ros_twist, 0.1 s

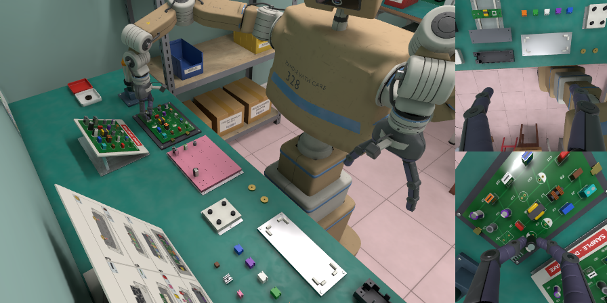R 439 -460 45, 0 0 -100, 70 71 0, 13, tips 0 -15 146, 0 15 146. L 274 350 291, 0 0 -100, 0 -100 0, 126, tips 0 75 146, 0 -74 147. Base. Camera 785 528 787, -43 -59 -68, -81 59 0

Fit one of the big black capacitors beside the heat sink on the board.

right_twist: {linear: {x: -0.004, y: 0.010, z: -0.019}, angular: {x: 0.00, y: 0.00, z: 0.00}}
right_gripper: {position: 0.000}
right_thumb: {thumb_x: 0.000, thumb_y: 0.000, thumb_z: 0.000}
right_index: {index_x: 0.000, index_y: 0.000, index_z: 0.000}
left_twist: {linear: {x: 0.000, y: 0.000, z: 0.000}, angular: {x: 0.00, y: 0.00, z: 0.00}}
left_gripper: {position: 0.126}
left_thumb: {thumb_x: 0.000, thumb_y: 0.000, thumb_z: 0.000}
left_index: {index_x: 0.000, index_y: 0.000, index_z: 0.000}
cmd_vel: {linear: {x: 0.000, y: 0.000}, angular: {z: 0.00}}
